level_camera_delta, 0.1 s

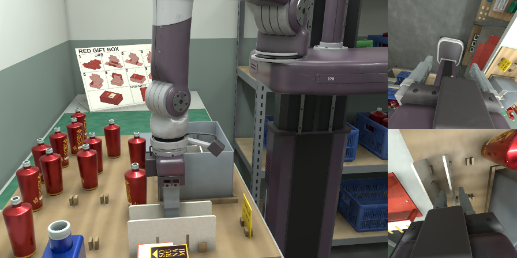R -45 381 623, 0 100 0, -11 0 99, 32. L 438 206 614, 0 100 0, -99 0 -11, 94. Base. Camera 1277, 0 33 94, 100 0 0

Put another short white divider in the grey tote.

R500500500500500500468 L500500500500500500500 B500500500
